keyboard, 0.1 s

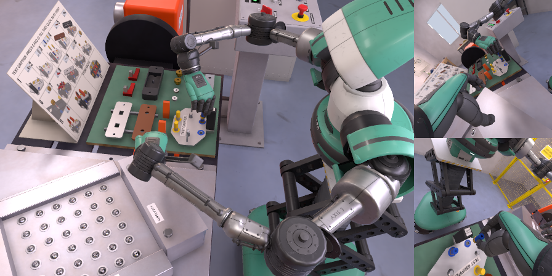R 49 829 895, 1 100 2, 56 1 -83, 2, tips 15 35 124, 16 58 125, 7 45 63, -10 43 56, -22 42 51. L -67 772 637, -1 98 21, 2 21 -98, 67, tips 15 -6 125, 24 -88 126, 6 -88 125, -10 -40 66, -21 -39 59. Base. Camera 951, 5 73 68, 100 -7 0

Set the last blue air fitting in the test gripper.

R> f15 x2
